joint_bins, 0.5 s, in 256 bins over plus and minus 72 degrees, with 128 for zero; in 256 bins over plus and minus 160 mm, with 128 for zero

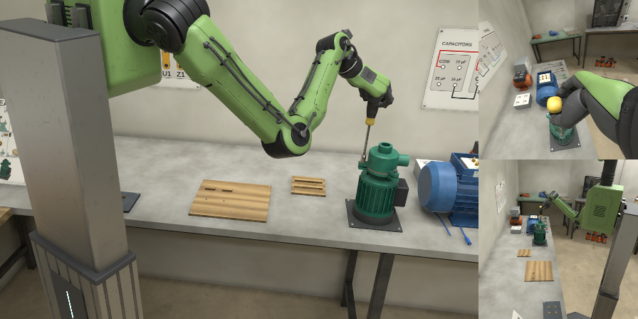R joints 26 30 104 -93 95, 603 -399 384, 60 13 -79, 10 -99 -9, 26, tips 14 26 124, 24 67 126, 5 68 125, -11 43 56. Torso joints 923. Base. Camera -530 -760 767, 72 52 -46, 60 -80 2

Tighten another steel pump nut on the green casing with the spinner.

131 127 125 125 124 65 125 111 133 129 137 130 128 136 130 128 128 128 128 128 128 128
